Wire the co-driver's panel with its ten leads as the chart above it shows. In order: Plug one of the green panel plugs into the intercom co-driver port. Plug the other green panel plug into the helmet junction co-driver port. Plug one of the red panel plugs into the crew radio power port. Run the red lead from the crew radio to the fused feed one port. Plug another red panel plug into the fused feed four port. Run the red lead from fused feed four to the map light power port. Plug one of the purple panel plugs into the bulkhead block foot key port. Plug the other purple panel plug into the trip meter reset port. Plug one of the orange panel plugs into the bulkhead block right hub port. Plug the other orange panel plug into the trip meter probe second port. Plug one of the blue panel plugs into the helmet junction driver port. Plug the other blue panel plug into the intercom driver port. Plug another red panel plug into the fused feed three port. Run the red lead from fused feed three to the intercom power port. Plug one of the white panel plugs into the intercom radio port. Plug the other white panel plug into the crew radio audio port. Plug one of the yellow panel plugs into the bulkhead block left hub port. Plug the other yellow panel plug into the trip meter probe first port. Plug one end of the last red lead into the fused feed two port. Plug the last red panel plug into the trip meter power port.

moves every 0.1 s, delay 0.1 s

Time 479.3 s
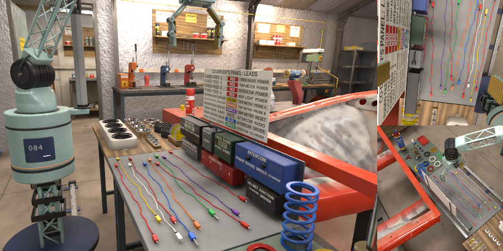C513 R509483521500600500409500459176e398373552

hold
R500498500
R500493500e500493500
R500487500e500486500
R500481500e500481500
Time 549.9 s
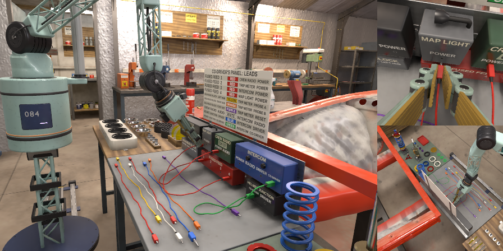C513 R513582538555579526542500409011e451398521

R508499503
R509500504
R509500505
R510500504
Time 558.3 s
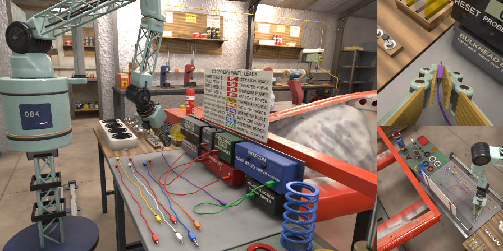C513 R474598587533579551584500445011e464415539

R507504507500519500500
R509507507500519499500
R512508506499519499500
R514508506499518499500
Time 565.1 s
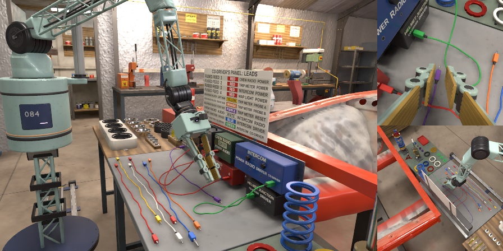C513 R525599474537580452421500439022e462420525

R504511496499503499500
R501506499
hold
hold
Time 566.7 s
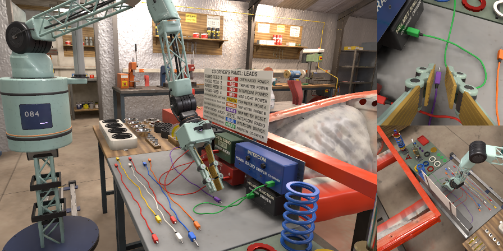C513 R527605472536579450418500442022e464425525

R500515502
R500509501
R500504500
R500502500
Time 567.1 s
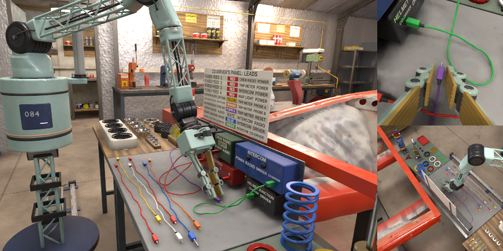C513 R528611473536579450418500442022e466431526

hold
R500500500500500500478
hold
hold
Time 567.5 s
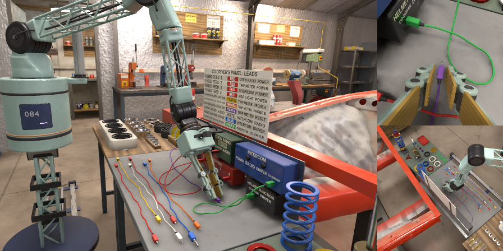C513 R528612473536579450418500442022e466431525

hold
hold
hold
hold
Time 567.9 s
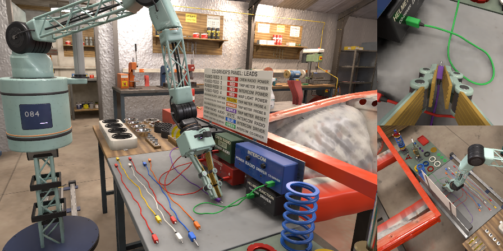C513 R528612473536579450418500442011e466432525

hold
hold
R499500500
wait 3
R498497500
R495494499500499500500
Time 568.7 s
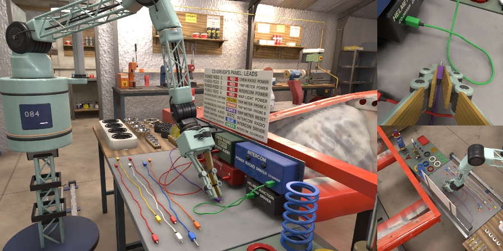C513 R527612473536579450418500442011e466431525

R489490497500498500500
R482488495500497500500
R472486492500495500500
R462486489500493501500
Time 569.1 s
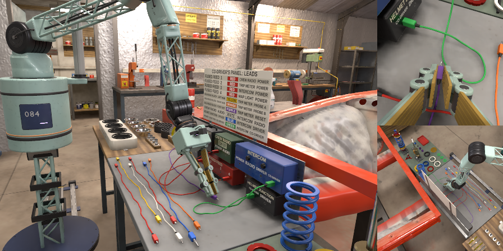C513 R521607472538578451421500439011e463424521

R454489488501492501500
R450491489501491500500
R447493491501490500500
R446493494501490500500
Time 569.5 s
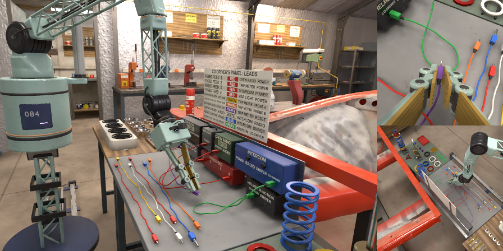C513 R501602467544578456429500429011e454417506

R447492498501490501500
R447491501500490501500
R448489505500490500500
R448487509501490500500
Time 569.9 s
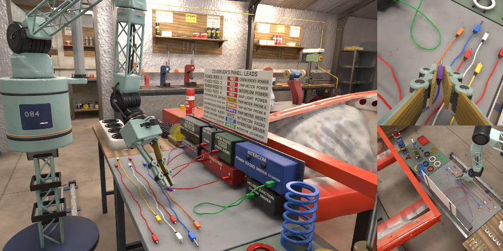C513 R481598467549579462439499421011e446414495

R449486512501490500500
R452486513501490500500
R461487517501490500500
R473486521501489500500
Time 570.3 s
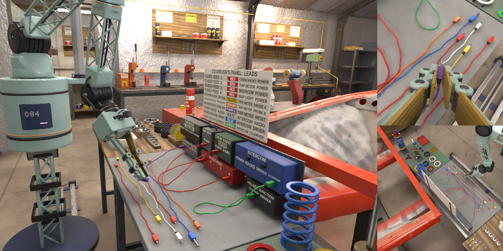C513 R459592472553579469451499413011e435410481

R490486528501489500500
R506487533501490500500
R521487539501490500500
R528487542501489500500
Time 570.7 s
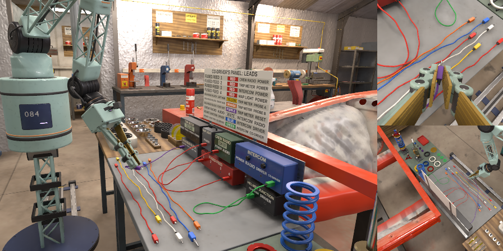C513 R455585485558579479466500406011e434405484

R531486544501489500500
R531486544501490500500
R530487544501490500500
R528488544500489499500
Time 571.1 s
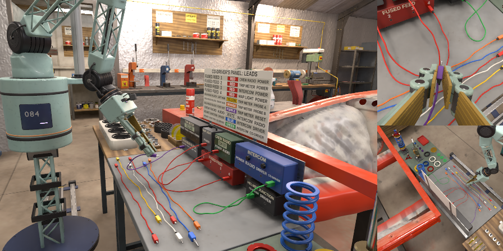C513 R468579504560579487480500402011e442396504

R524491546501489499500
R519493548501490499500
R512496551501490500500
R506499553501489500500
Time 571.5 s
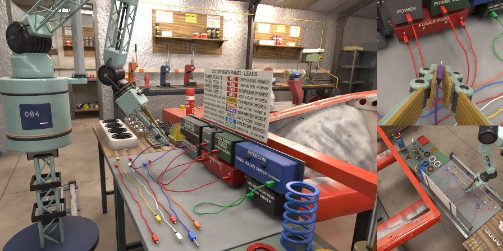C513 R477576522561579495493499400011e447393517

R503501554501489499500
R501502555501490499500
R501502555501490499500
R500502554501489500500
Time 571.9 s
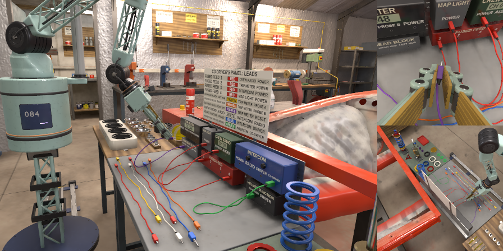C513 R478575546561579504507499400011e454394535

R498503554501489500500
R494504554502489500500
R491505553502490500500
R489506551501490500500
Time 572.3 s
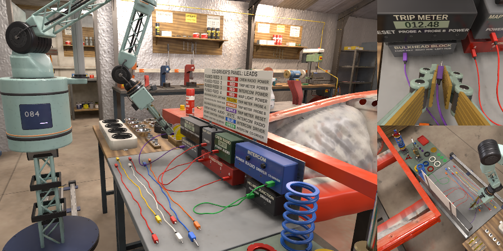C513 R477577570560579513522499403011e459396554

R492507549501490500500
R497508544501491500500
R505507535501492500500
R512506526501493500500
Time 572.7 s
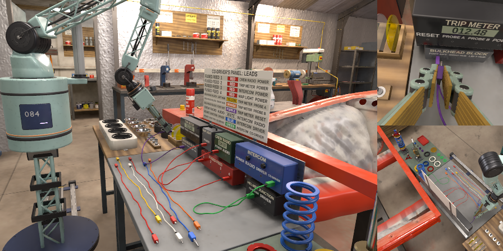C513 R474580591558579521535499406011e462401573

R516504517
R516503510501498500500
R513501506
R508500502
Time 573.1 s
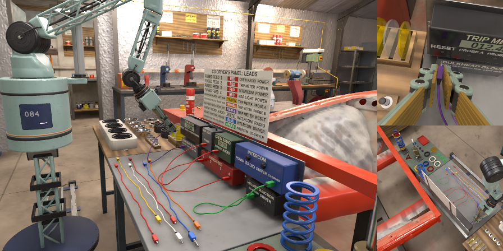C513 R480582600556579525541500409011e463401579

R503499501
R501500500500500500500
hold
hold
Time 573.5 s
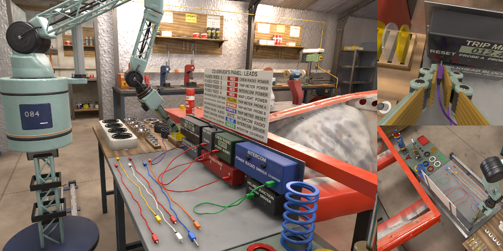C513 R482582600556579526541500409011e462400580

hold
hold
hold
R499500500
hold
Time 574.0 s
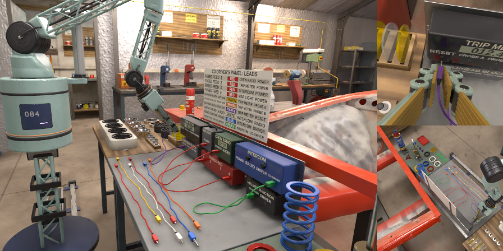C513 R482582600556579526541500409011e462400580

hold
hold
R502500500
R504500501
R506500503
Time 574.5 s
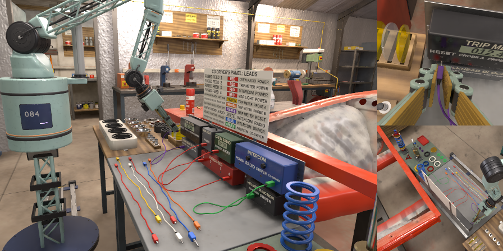C513 R482582600556579526541500409011e462400580

R509500504
R511499505
R511499505
R511499505
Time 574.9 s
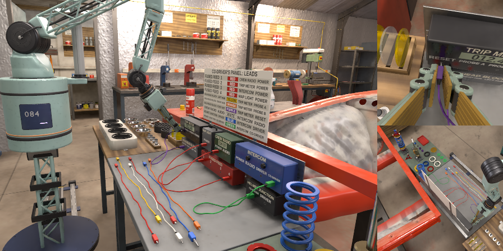C513 R486582602556579526542500409011e462400581

R510500504
hold
hold
hold
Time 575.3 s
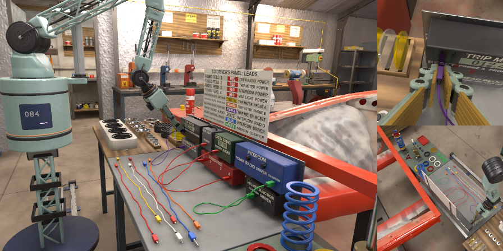C513 R488582603555580525542500409011e461398583

hold
R503500501500500499510
R501500500500500499511
hold
hold
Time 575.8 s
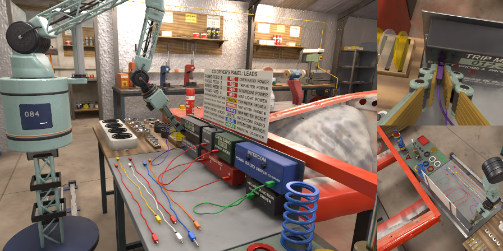C513 R488582603555579525542500409016e461398583

hold
R499499500
R497496499
R494492497500499500500
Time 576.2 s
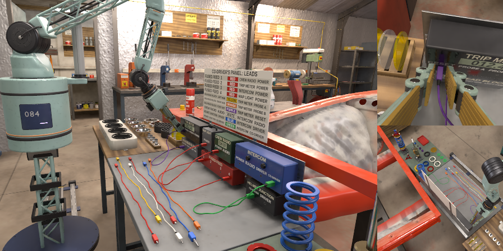C513 R488582603556579525542500409022e461399583

R489487493501498500500
R484484489501496500500
R482485484500491500500
R481489479500487500500
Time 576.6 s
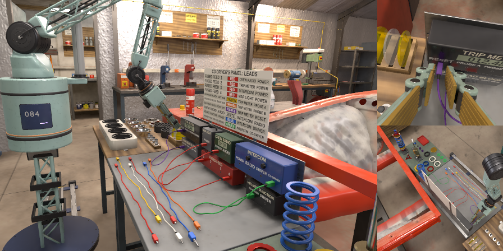C513 R483577600555579527544500410022e459394578

R481498472501484500500
R482505469502481501500
R483510467502480501500
R483511466501480501500
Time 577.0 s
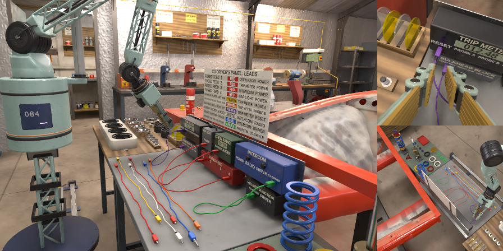C513 R475575588547579540565499424022e456393547

R483511466501480501500
R484511466501479501500
R483511466501479501500
R483511466500480502500
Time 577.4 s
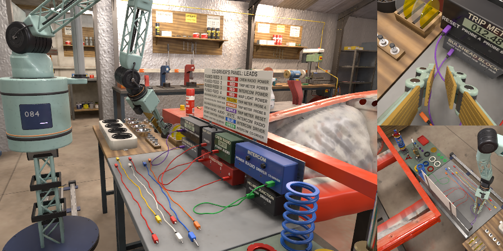C513 R467580573534578552585499447022e451397522

R483511466500481502500
R484512467499480501500
R485515473499480501500
R486519482499480501500
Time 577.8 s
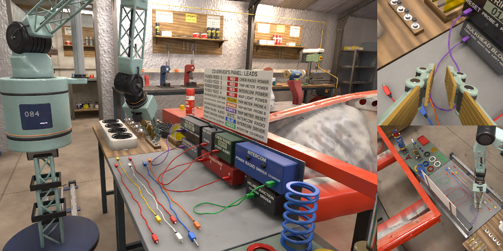C513 R461584561519578559595499470022e447400510

R489525494499481501500
R492529505499482501500
R495529512498484501500
R497526514498486501500
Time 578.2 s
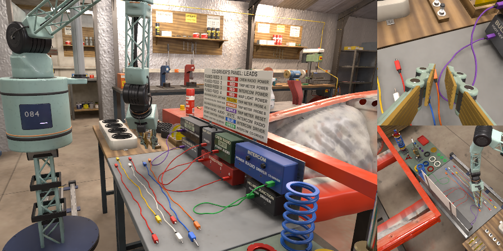C513 R456594557502578563600499498022e450410506

R498519511499490500500
R499512506499494500500
R500505502
hold
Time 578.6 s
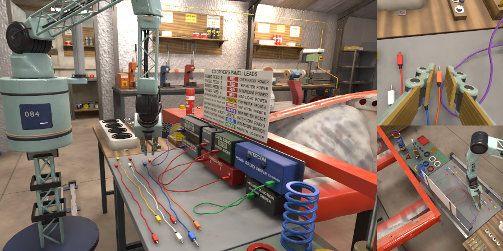C513 R455603562491578561599500514022e457419512

hold
R500500500
R500501500
R500505500500497500500
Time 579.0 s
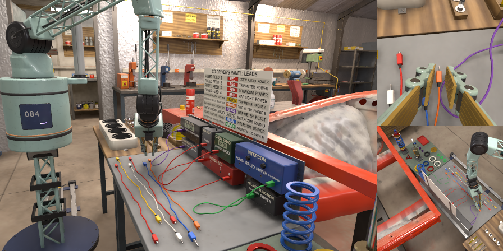C513 R455603562491579561599500514022e457418513

R500509501500495500497
R499515502500494500500
R499519501500494500500
R500516500500496500500
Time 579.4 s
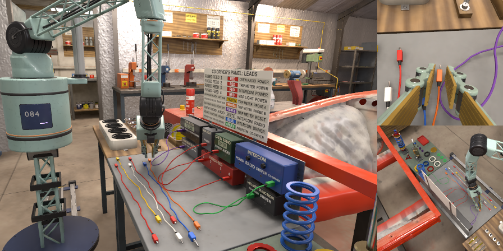C513 R455607562487579561598500520020e459422514

R500510500
hold
R500502500
R500502500499500500481
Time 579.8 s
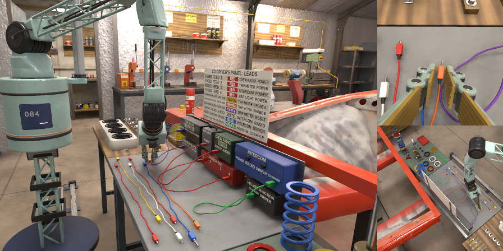C513 R455611562485578560597500524019e461427514

R499502500
hold
hold
hold
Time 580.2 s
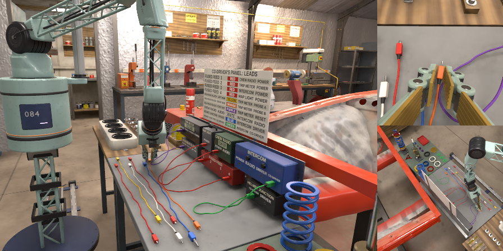C513 R455611562485579560597500524012e461427514

hold
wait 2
R500498500
R500494500500502500500
R500485497500504500500
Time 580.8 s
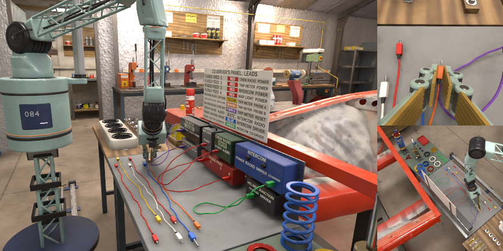C513 R455611562485579560597500524011e461426514

R502477492500507500500
R504468485500510500500
R505463480501512500500
R507461478501514501500
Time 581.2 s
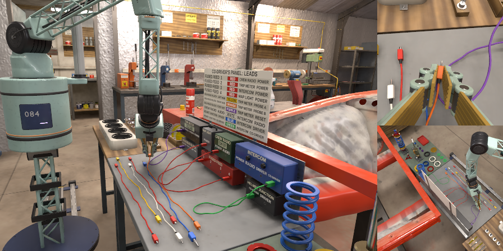C513 R456599558494579560599499511011e453412509

R509463480501517501500
R511468490501518501500
R512472500501518500500
R513478511501518500500
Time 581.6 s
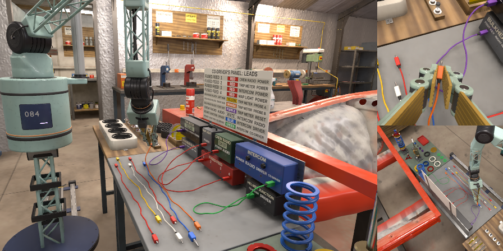C513 R459585551506579561599500489011e445401505

R513482517501518499500
R513489520501519499500
R513495520501519499500
R513503520501519499500
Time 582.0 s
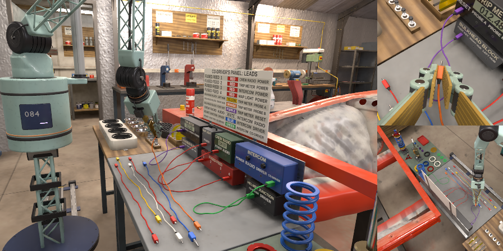C513 R465578558522579556593501462011e443392511

R512510520501519499500
R512516519500519499500
R512520518500519499500
R515522518500519499500
